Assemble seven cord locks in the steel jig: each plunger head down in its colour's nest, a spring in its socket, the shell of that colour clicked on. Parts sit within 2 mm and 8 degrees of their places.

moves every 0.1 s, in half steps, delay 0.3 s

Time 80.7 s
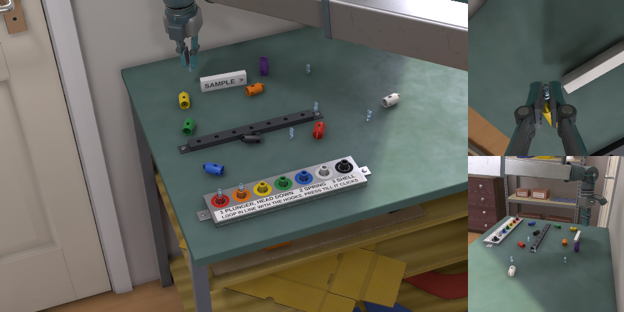C542 R462747604504599510595500469007e479689586

R561500353
R561500353
R563500355
R563500355
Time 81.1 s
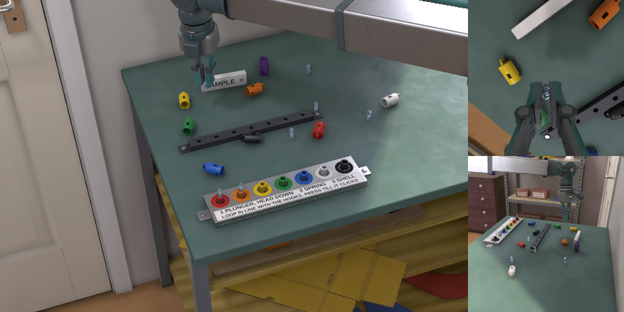C542 R472744581504599510595500469007e489685564

R561504353
R561508353
R561514353
R563518355
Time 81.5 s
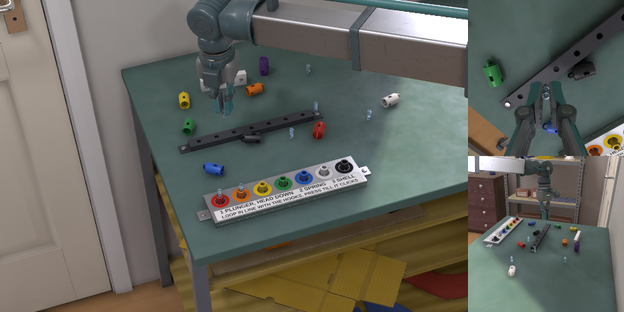C542 R482744557504599510595500469007e500685542

R559520363
R552518376
R539514407
R526508438
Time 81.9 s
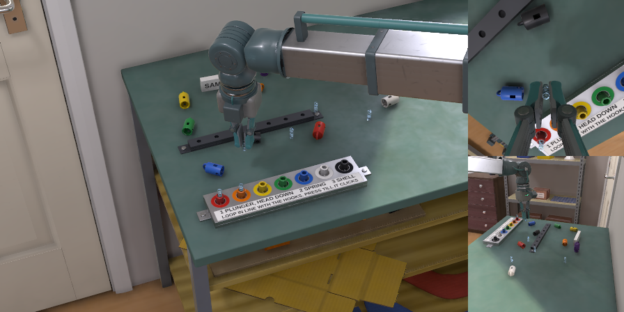C542 R492747533504599510595500469007e511686520

R514504470
hold
hold
hold
